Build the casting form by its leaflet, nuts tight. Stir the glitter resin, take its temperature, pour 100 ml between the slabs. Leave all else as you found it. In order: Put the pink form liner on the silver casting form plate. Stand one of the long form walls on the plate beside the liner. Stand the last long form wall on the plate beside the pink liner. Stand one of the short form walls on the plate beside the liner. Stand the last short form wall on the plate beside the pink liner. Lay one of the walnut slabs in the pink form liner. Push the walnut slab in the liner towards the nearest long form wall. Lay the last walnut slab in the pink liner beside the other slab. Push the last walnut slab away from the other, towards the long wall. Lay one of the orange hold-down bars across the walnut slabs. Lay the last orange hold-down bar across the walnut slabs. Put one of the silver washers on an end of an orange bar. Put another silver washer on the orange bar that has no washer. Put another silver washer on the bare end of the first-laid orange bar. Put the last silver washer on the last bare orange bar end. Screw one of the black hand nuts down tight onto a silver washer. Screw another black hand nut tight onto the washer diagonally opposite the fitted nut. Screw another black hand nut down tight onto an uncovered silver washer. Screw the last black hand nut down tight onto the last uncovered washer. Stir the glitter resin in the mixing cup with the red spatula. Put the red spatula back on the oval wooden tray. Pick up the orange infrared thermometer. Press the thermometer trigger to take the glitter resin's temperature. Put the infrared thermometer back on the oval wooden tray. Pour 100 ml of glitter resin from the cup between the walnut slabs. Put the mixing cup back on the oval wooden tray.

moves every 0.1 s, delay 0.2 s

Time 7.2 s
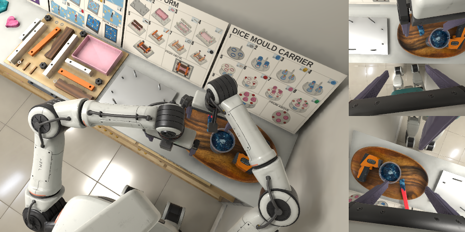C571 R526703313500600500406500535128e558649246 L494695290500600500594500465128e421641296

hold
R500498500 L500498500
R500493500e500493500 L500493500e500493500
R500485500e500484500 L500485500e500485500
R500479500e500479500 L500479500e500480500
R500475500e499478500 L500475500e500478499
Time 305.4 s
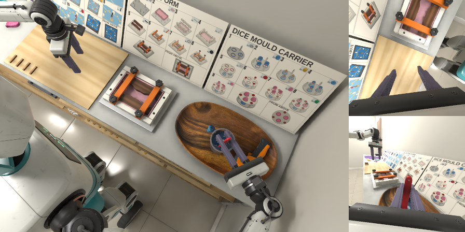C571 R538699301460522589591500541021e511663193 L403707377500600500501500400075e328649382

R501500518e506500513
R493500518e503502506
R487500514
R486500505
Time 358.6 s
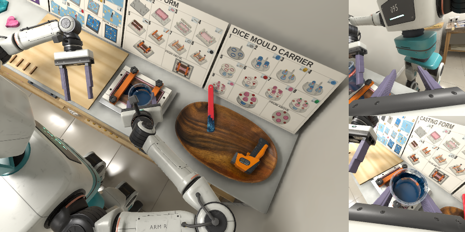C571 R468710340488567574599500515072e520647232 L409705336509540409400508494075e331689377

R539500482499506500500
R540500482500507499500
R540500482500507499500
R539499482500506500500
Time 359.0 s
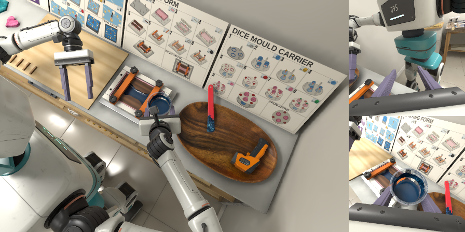C571 R485710332495567574600501507072e519649215 L409705336509540409400508494075e331689377

R539499482500506500500
R540500482500507500500
R540500482499507500500
R540499482499506500500
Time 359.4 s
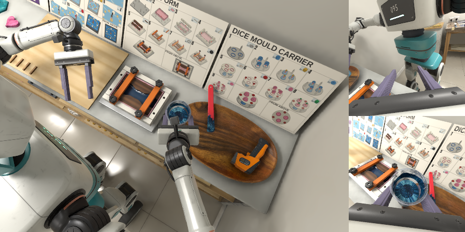C571 R503710324502567575600500497072e515654201 L409705336509540409400508494075e331689377

R539499482500506499500
R539500481500507500500
R540500481500507500500
R540501482500506500500
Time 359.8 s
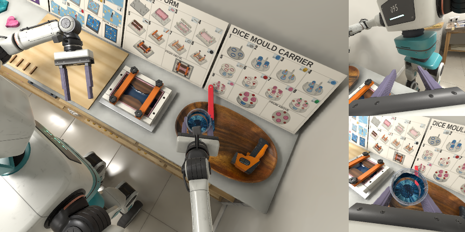C571 R520710316509567574599500488072e510657192 L409705336509540409400508494075e331689377

R538505483500506499500
R530514487500505499500
R520523491500504500500
R510528495
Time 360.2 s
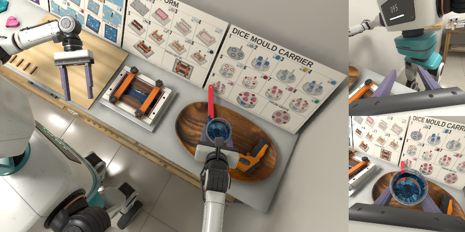C571 R537711308516567573598500478072e507660187 L409705336509540409400508494075e331689377

R503529498
R500528500
R499525500
R500518499
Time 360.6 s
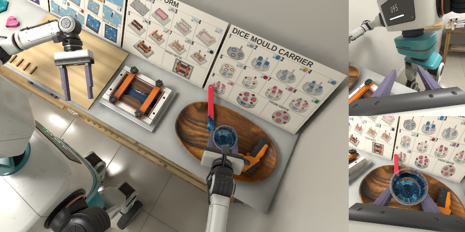C571 R543723305519567572597500475072e508660187 L409705336509540409400508494075e331689377

R500511499
R499504500
hold
hold
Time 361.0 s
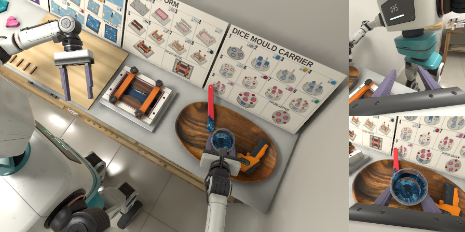C571 R543732305519567572597500475072e509661189 L409705336509540409400508494075e331689377

hold
R500500500500500500536
hold
hold
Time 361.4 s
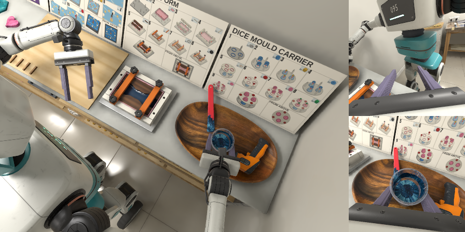C571 R543732305519567572597500475072e509661189 L409705336509540409400508494075e331689377

hold
hold
hold
hold
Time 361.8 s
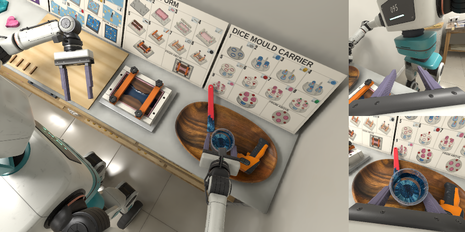C571 R543732305519567572597500475097e509661189 L408705336509540409400508494075e331689377

hold
R500495499
R500486497
R499480495
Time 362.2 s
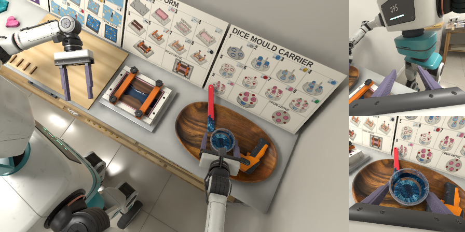C571 R543732305519567572597500475108e509661189 L408705336509540409400508494075e331689377

R498478494
R498475494
R498469492
R498465491
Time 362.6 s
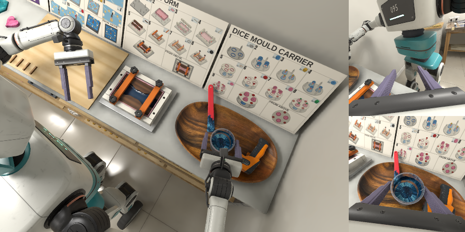C571 R542724303519567572597500475108e507661186 L408705336509540409400508494075e331689377

R497465490
R497465490
R497464490
R498472492e495504496
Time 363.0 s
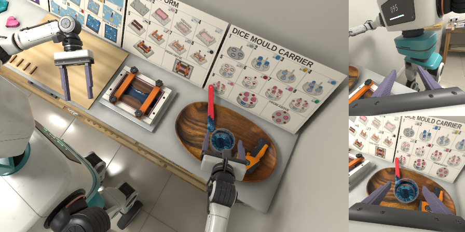C571 R541710299519567572597500475108e502662181 L408705336509540409400508494075e331689377

Re498505499
R500498500
hold
hold
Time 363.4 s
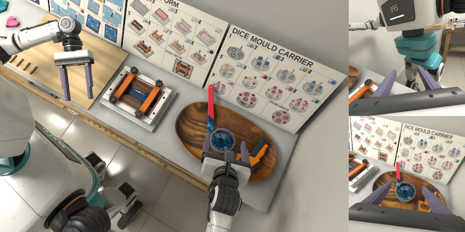C571 R540698296519567572597500475108e500663178 L408705336509540409400508494075e331689377

hold
hold
hold
hold
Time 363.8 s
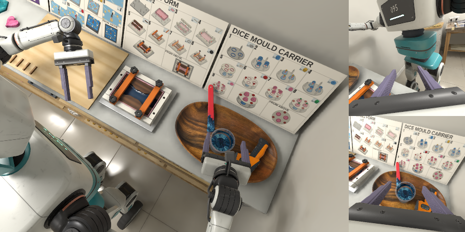C571 R540698296519567572597500475108e501663178 L408705336509540409400508494075e331689377

hold
hold
hold
hold
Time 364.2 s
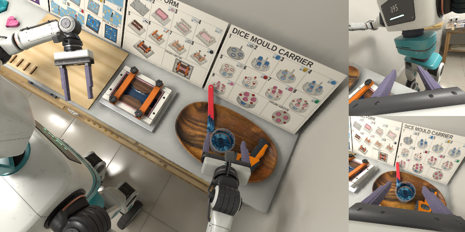C571 R540698296519567572597500475108e501663178 L408705336509540409400508494075e331689377

hold
hold
hold
hold
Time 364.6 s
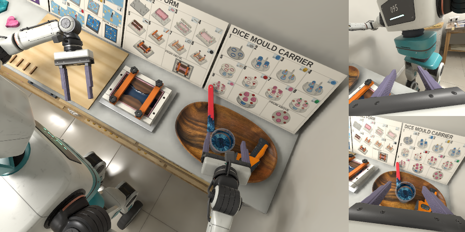C571 R540698296519567572597500475108e501663178 L408705336509540409400508494075e331689377

hold
hold
hold
hold
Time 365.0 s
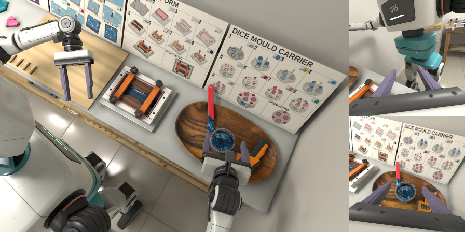C571 R540698296519567572597500475108e501663178 L408705336509540409400508494075e331689377

done
